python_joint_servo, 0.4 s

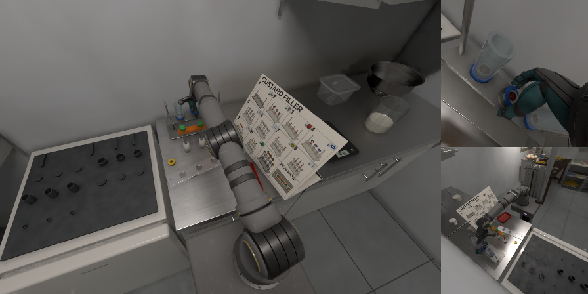R joints -6 68 -18 35 22 48 -7, 708 20 86, -11 1 -99, 99 1 -11, 56, tips 13 5 105, 20 74 105, 6 74 105. Torso joints 595. Base. Head -19 52. Camera 12 134 691, 59 -21 -78, -33 -94 0
arm.servo_j([-0.108, 1.188, -0.323, 0.610, 0.383, 0.843, -0.119])
arm.gripper.move(0.056)
arm.move_thumb(0.013, 0.005, 0.105)
arm.move_index(0.020, 0.074, 0.105)
arm.move_middle(0.006, 0.074, 0.105)
torso.move(0.595)
base.move(0.000, 0.000, 0.000)
head.move(-0.338, 0.899)

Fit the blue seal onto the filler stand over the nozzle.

arm.servo_j([-0.061, 1.155, -0.258, 0.658, 0.443, 0.814, -0.168])
arm.gripper.move(0.057)
